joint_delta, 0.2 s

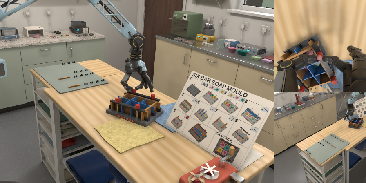R joints 27 55 -14 81 14 45 -17, 691 -465 97, -2 -2 -100, 88 -48 -1, 14, tips 0 -21 158, 30 95 176, 0 16 161, -30 95 176. Torso joints 628. Camera -442 -1201 681, 77 49 -40, 55 -83 5

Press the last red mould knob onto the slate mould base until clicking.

R500499500499500501500486t500510495i500500500m500485492r500500500
